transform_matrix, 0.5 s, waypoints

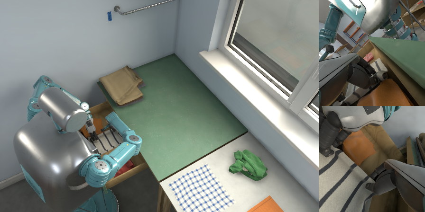R 449 132 700, 4 -24 -97, 33 92 -21, 1, tips 15 39 123, 21 54 125, 4 56 125. L 311 175 699, -8 -29 -95, 26 92 -30, 1, tips 15 -39 123, 21 -54 125, 4 -56 125. Base. Camera -113 -735 2218, 48 40 -78, 67 -74 3
right matrix: -0.942 0.333 0.044 0.449 0.314 0.920 -0.237 0.132 -0.119 -0.209 -0.971 0.700; gripper: 0.001; thumb: 0.015 0.039 0.123; index: 0.021 0.054 0.125; middle: 0.004 0.056 0.125
left matrix: -0.962 0.260 -0.080 0.311 0.272 0.919 -0.287 0.175 -0.001 -0.298 -0.955 0.699; gripper: 0.001; thumb: 0.015 -0.039 0.123; index: 0.021 -0.054 0.125; middle: 0.004 -0.056 0.125
base: 0.000 0.000 0.000

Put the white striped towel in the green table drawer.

right matrix: -0.942 0.333 0.044 0.449 0.314 0.920 -0.237 0.132 -0.120 -0.209 -0.970 0.700; gripper: 0.029; thumb: 0.015 0.025 0.124; index: 0.021 0.069 0.125; middle: 0.004 0.069 0.125
left matrix: -0.962 0.260 -0.080 0.311 0.272 0.919 -0.287 0.175 -0.001 -0.298 -0.955 0.700; gripper: 0.030; thumb: 0.015 -0.025 0.124; index: 0.021 -0.069 0.125; middle: 0.004 -0.069 0.125
